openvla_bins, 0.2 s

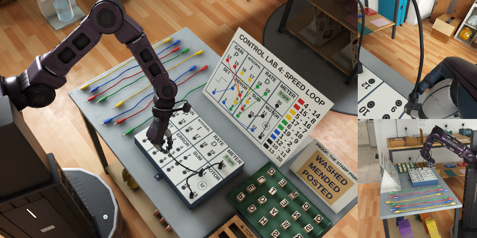R -36 96 1157, 32 68 66, -63 67 -38, 2, tips 13 29 104, 13 48 105, 5 38 53, -9 36 47, -18 35 43. Base. Camera 1170, 1 -53 -85

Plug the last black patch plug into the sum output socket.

147 144 126 110 142 125 0 128 128 128 128 128 128 128 128 128 128 128 128 128 128 128 128 128 128
